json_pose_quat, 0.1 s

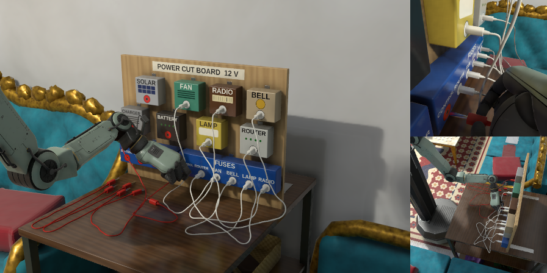R 744 -95 74, 48 -6 -88, -6 -100 3, 1, tips 22 42 128, 24 69 131, 8 54 76, -13 51 67. Base. Camera -471 -949 694, 81 50 -31, 52 -85 -1
{"arm": {"position": [0.744, -0.095, 0.074], "rotation": [0.024, 0.968, -0.027, 0.248], "gripper": 0.001, "thumb": [0.022, 0.042, 0.128], "index": [0.024, 0.069, 0.131], "middle": [0.008, 0.054, 0.076], "ring": [-0.013, 0.051, 0.067]}, "base": [0.000, 0.000, 0.000]}

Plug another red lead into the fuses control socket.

{"arm": {"position": [0.748, -0.094, 0.075], "rotation": [0.024, 0.968, -0.026, 0.249], "gripper": 0.000, "thumb": [0.025, 0.063, 0.117], "index": [0.029, 0.048, 0.118], "ring": [-0.013, 0.051, 0.068]}}
